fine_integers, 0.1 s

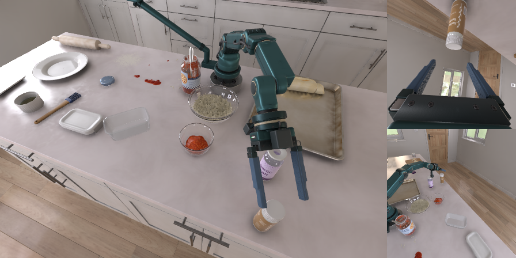R 540 247 176, 73 41 -54, -53 84 -7, 80. Camera 728 135 558, -59 -25 -77, -37 93 -2
53950,24746,17601,-6344,20591,2535,8000

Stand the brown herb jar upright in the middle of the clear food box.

54186,24775,16868,-6146,20650,2626,8000
